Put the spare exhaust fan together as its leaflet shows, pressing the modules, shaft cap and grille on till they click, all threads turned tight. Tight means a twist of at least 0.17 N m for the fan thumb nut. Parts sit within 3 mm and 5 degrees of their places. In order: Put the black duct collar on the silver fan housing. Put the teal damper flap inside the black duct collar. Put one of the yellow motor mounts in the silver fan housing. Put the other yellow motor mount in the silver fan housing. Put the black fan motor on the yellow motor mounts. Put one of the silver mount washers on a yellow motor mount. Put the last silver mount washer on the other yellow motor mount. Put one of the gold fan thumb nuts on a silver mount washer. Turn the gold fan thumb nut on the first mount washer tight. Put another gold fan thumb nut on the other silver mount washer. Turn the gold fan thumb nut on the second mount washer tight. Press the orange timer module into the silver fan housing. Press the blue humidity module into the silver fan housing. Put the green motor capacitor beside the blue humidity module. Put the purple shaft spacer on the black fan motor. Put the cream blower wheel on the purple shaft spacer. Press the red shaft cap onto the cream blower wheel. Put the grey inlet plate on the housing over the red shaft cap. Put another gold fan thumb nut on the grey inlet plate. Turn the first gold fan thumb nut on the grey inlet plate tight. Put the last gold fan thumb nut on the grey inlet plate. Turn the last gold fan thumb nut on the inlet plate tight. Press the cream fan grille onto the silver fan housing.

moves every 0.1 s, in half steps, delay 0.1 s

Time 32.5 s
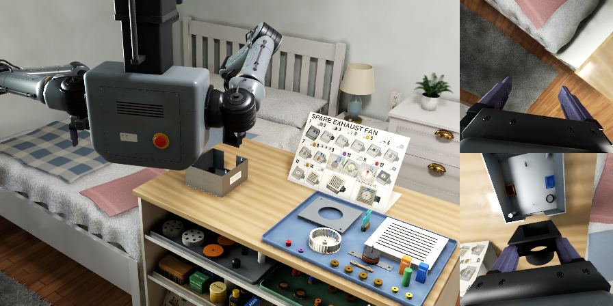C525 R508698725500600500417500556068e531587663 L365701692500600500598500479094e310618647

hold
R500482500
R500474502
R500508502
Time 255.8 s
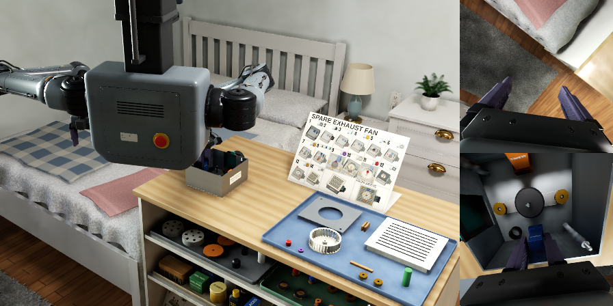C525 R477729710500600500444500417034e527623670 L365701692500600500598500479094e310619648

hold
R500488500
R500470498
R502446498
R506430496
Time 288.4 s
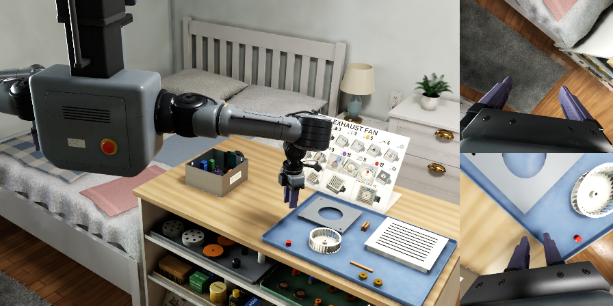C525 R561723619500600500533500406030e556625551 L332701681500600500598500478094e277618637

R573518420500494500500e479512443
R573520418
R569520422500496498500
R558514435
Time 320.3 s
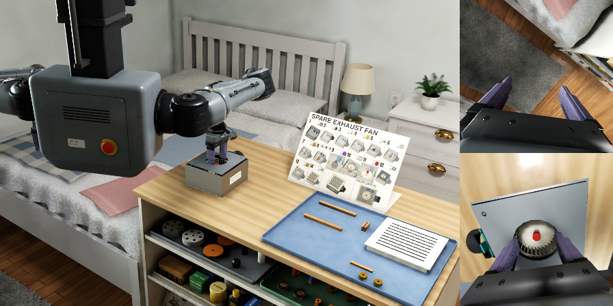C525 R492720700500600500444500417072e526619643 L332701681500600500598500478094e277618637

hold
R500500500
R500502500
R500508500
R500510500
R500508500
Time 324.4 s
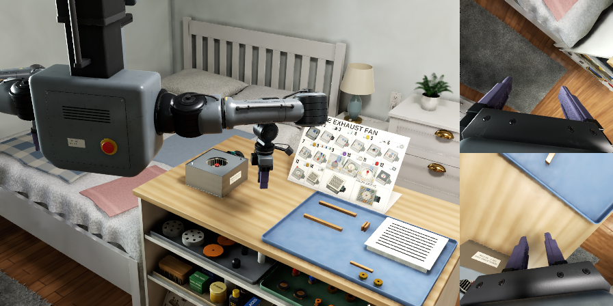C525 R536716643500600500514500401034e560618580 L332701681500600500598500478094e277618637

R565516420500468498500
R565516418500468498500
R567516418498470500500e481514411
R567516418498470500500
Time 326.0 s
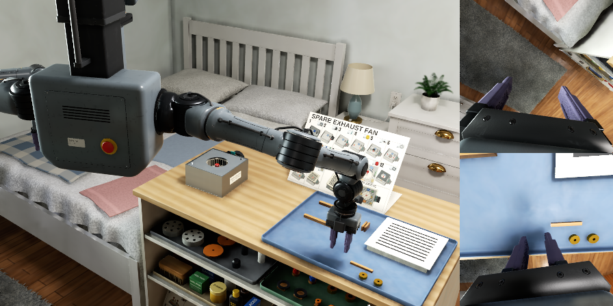C525 R592730569500600500588500453034e545623528 L332701681500600500598500478094e277618637

R558520427500472498500
R548524437500476498500
R528514464500486500500
hold
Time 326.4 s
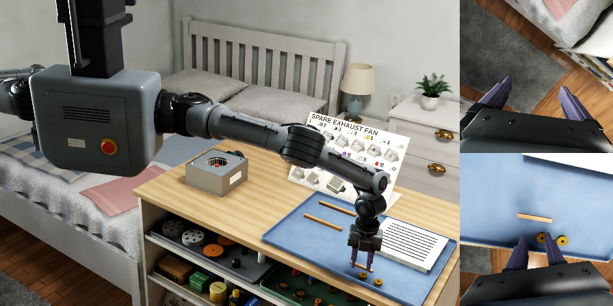C525 R605735553500600500596500472034e547622532 L332701681500600500598500478094e277618637

hold
hold
R500506500
R500512502
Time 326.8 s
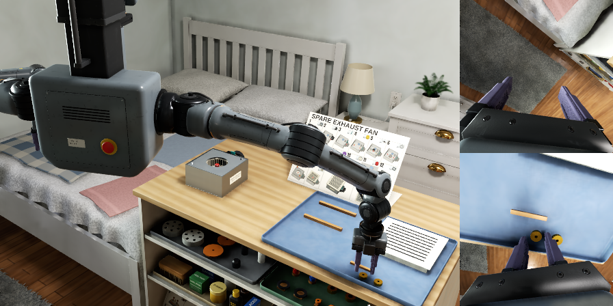C525 R606735551500600500597500474034e548622533 L332701681500600500598500478094e277618637

R498520502e498516502
R498526502e500516506
R500522500
R502514500500500498500
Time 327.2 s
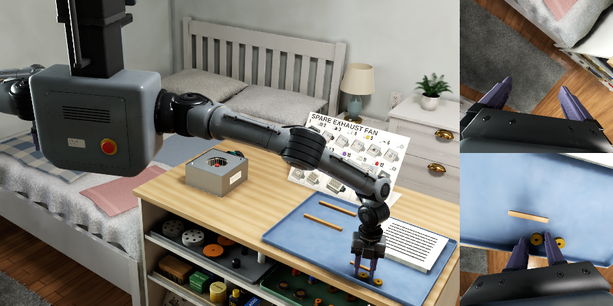C525 R606739552500600500597500474034e548625534 L332701681500600500598500478094e277618637

R500508500
hold
hold
R500498500500500500466
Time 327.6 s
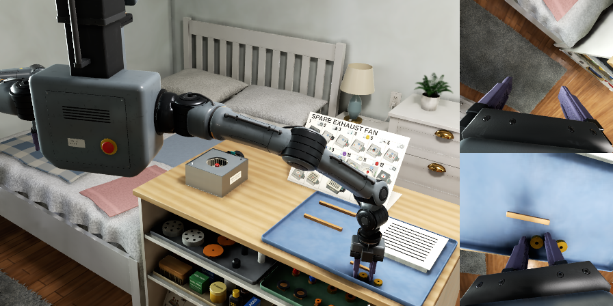C525 R606741552501600500597499474034e549625535 L332701681500600500598500478094e277618637

hold
hold
hold
hold
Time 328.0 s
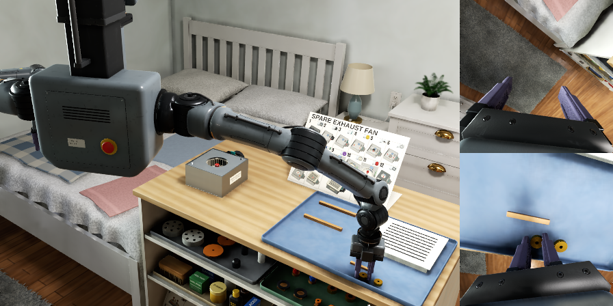C525 R606741552501600500597499474023e549625534 L332701681500600500598500478094e277618637

hold
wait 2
R500476504
R493454512500498500500
R478456535500492500500
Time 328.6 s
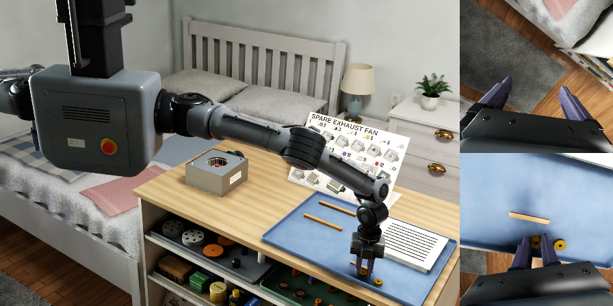C525 R605737553501600500597499474022e548624534 L332701681500600500598500478094e277618637

R460470566500484502500
R447480587500480502500e500498496
R445484593500480500500
R445484591500478500500
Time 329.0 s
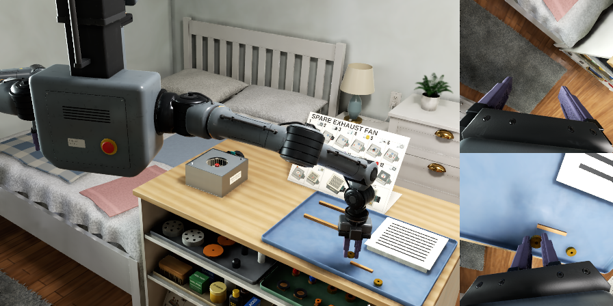C525 R597731568501600500599499486022e547621530 L332701681500600500598500478094e277618637

R445484591500478500500
R447486593500478502500
R445486591500478502500e518508533
R445484591500480500500e518510535
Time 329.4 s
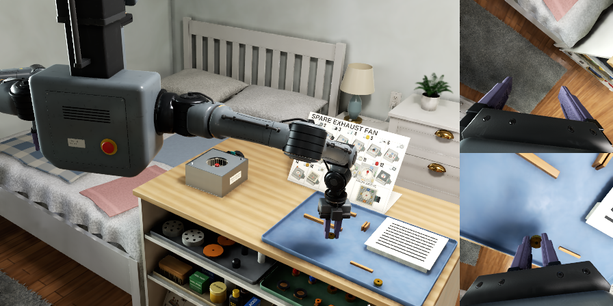C525 R585728588500600500600500503022e549620535 L332701681500600500598500478094e277618637

R445484591500480500500e520506543
R445486593500478500500
R447484593500478500500
R445484591500478502500
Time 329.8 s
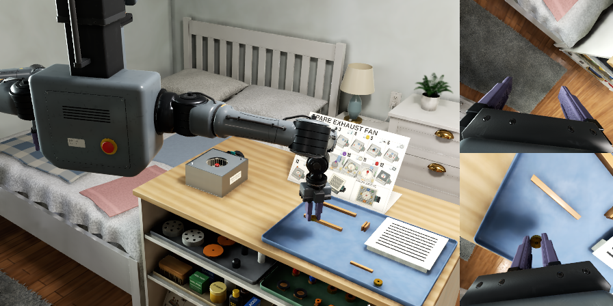C525 R573724608501600500598499519022e553622544 L332701681500600500598500478094e277618637

R445484591500480502500
R445486593502480500500
R445484593502478500500
R445484591500478500500
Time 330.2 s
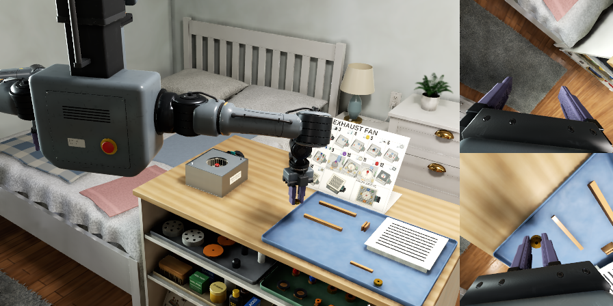C525 R561721629501600500594499535022e558622560 L332701681500600500598500478094e277618637

R447484593500478500500
R445484591500478500500
R445484591500480500500
R445486591500480500500e489492596
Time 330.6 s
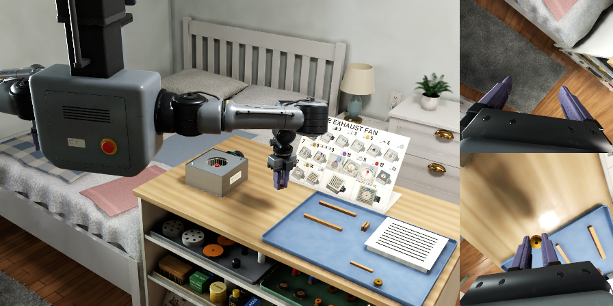C525 R549717649501600500587499550022e560622579 L332701681500600500598500478094e277618637

R445484593500478500500e482488599
R447484591500478500500
R447484591500478500500
R445484591502478500500e463484594 Le500500498
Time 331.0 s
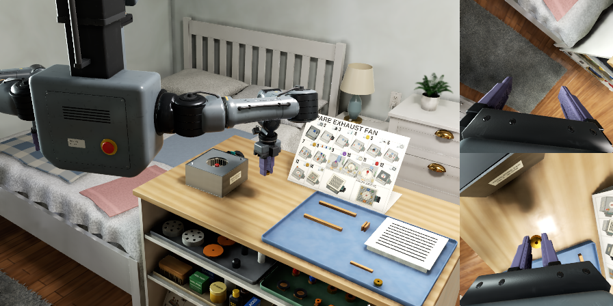C525 R536714672500600500576500565022e554620606 L332701681500600500598500478094e277618637

R445486591502480500500e453476591
R445484591500480500500e449472591
R445486591500478500500e441474589
R447490591500478498500e431484586
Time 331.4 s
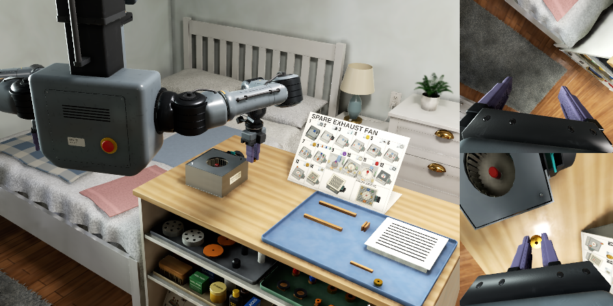C525 R525711690500600500566500575022e546616622 L332701681500600500598500478094e277618637

R449496585502480500500
R465514556502488500500
R484530527500494500500
R496526508
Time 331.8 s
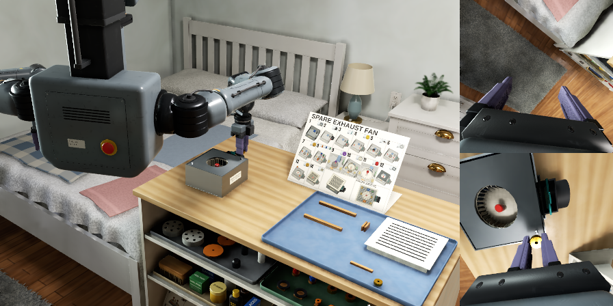C525 R516712705500600501557499582022e533615638 L332701681500600500598500478094e277619637

R500510500
hold
hold
hold
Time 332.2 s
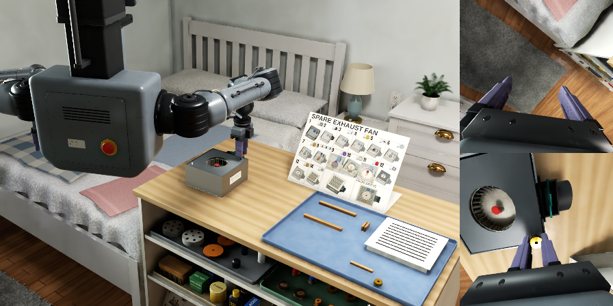C525 R516714706500600501556499583022e531617639 L332701681500600500598500478094e277619637

R500502500
R500504500
R500506500
R500508500
R500508500
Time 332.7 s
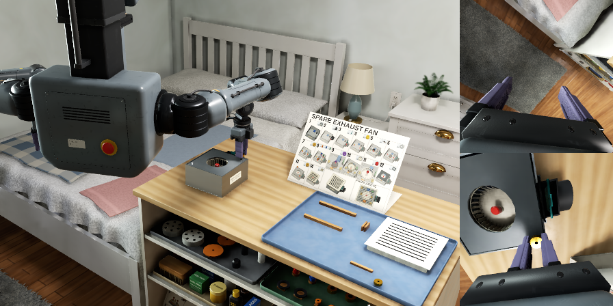C525 R516716706500600501556499583022e531618639 L332701681500600500598500478094e277619637

R500506500
R500506500
hold
R500504500
